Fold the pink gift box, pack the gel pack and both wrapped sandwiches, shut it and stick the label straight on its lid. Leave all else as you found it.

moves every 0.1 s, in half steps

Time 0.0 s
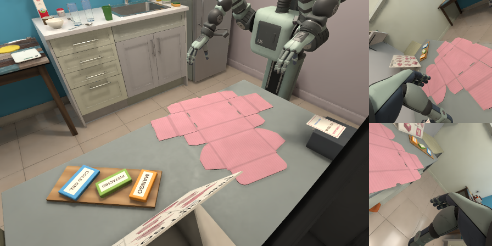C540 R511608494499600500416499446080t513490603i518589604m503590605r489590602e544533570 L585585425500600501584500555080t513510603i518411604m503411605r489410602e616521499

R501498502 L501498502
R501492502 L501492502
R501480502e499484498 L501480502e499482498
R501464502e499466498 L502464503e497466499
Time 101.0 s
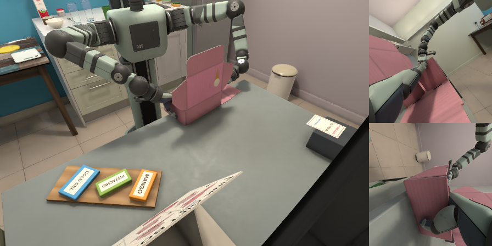C540 R487632417540586467573493568011t513524605i517548605m503549604r490549602e389560428 L523636464445582484557551565026t547413563i523378580m504371585r488377581e558562533

R503448501505506518500t500497499i500505500m500504500r500506500 Li500501501r493509509
R503436501513504523500t500500499r500503500
R512434505520504528500t500497501i500504501m500505501r500505500 Li500501501r492509508
R522446515526504529500t500499501i501503501m500504501r500502500 Li500501500
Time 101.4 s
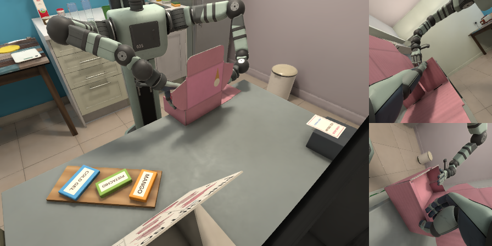C540 R488619417524593474576498565019t513522604i517554605m503553605r490555602e395550431 L523636464445582483557551565025t546413563i522379581m504371585r487379583e558562533

R533466530527504528500t500496501i501506501m500506501r500505500 Li500501501r492508507
R540492539528504525500t500501500i501502500m501502500r500501500 Li501500500r492508507
R535522533521504518500t500497500i500503500m501503500r500503500 Li501501501
R523550521511502508500t500501500i500499500m501500500r500499500e538536495 Li501500499
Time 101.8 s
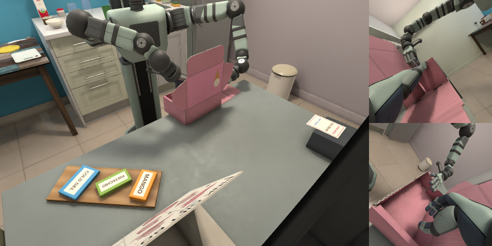C540 R494615425507599491578500563025t513520605i518558606m503558605r490558602e410549434 L523636464445582484557551565025t546413563i522379581m504371585r486380583e558562533

R511564512504502503500t500497500i500503500m500503500r500503500e525544491 Li501501500
R507568508t500494500i500506500m500506500r500506500 Li501501499r492508507
R506562506500500500500t500490500i500510500m500509500r500510500 Li501502500r491508507
R505554504t500489500i500510500m500510500r500510500 Li501501499
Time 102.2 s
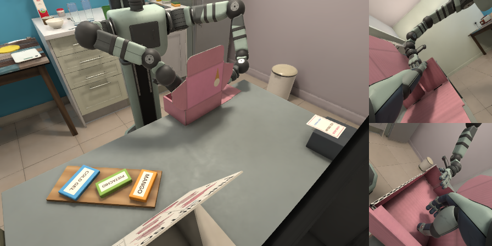C540 R497631428504600495578500562036t513515605i518563606m504564605r490564603e415557432 L523636464445582484557551565025t546413563i522379581m504371585r486380583e558562533

R504542503t500493500 Li501501498
R501532502 L502510503i500499499r491508508
R498524501i500502500 L502500503i500501502
R497526499i500504500 L503490501i500501502r493508508
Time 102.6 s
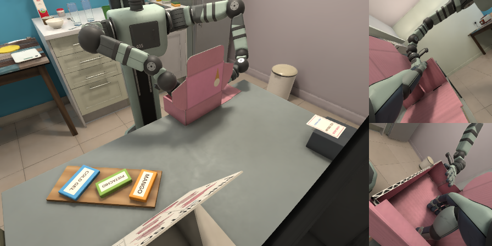C540 R498635428505600494578499562049t512507605i518567605m504570605r490571603e416560432 L522635465446582484557550565025t546413563i523379580m504371585r482379583e557561533

R496528497t500501500 L502478499r495506506
Ri499505500 L501468497r495506505
Rt500502500i499506500 L502456499i500500501r497503502
Ri499507500 L504448503r505497497
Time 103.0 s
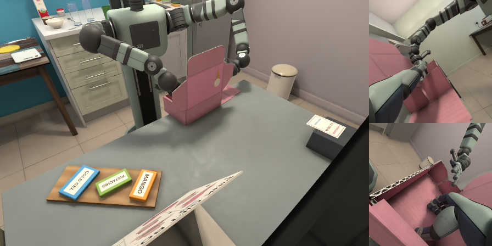C540 R498635428505600494578500562049t513507604i518567605m504570605r490571603e416560432 L523628465446583486556548567024t546413563i523380582m504371585r477387590e557556536

Rt499503500i499507500 L510450513i500499500r507494495
Ri499508501 L521460525r506494494
L534472540r504495495
Ri499508501m499500500 L548486556
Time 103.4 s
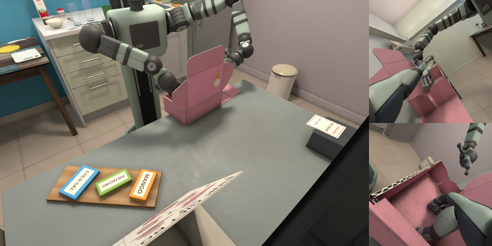C540 R498635428505600495578499562050t513507604i518569605m504571605r490571603e416560432 L527619471446583486556548567025t546413563i523379581m504371585r484381584e556550544

L551498566501498497500
L547506568503496494500
Ri498509500 L539518574504490486500
Rm501500500 L528530578506484478500
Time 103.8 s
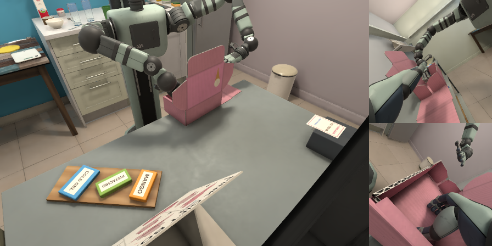C540 R498635428505600495578499562049t513508604i518569606m503571605r490571603e416560432 L538621486451586485556544570025t546413563i523379582m504371585r485379582e555546556

Rt499503501 L522538580509482475500
L520544581509480472500e470446501
Ri499509499 L520544581509478472500e472450475
Rt499503500i500510498 L521544582508478470500e477462463
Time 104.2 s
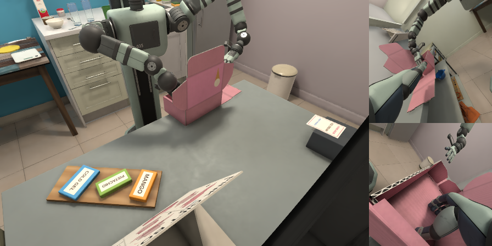C540 R498635428505600494578500562052t513507605i516573606m504571605r490571603e416560432 L543630505472595484551529581025t546413563i523379582m504371585r485379582e548535556

Rt500507500i501502500m500498500 L517546575508480473500e491484468
Rt500514499i501492501m500497500 L514546566505480476500e505504488
Rt500522498i501485501m500495500 L508552546495482487500
Rt501525496i500484500m499494499 L498558522486488499500
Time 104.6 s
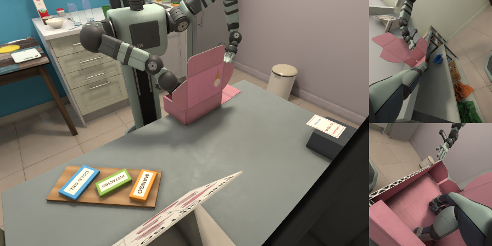C540 R498635428504600494578500562054t514507605i517578605m504569605r490571603e417559432 L547641519491598482542520589025t546413563i523379582m504371585r485379582e549536555

Rt500523497 L496562505481492506500
Rt501516498m500499500 L493562495475492509500
Rt500501500m500502501 L491550492478494510500
Rt500491502i501494501m500503501 L492534493485496506500
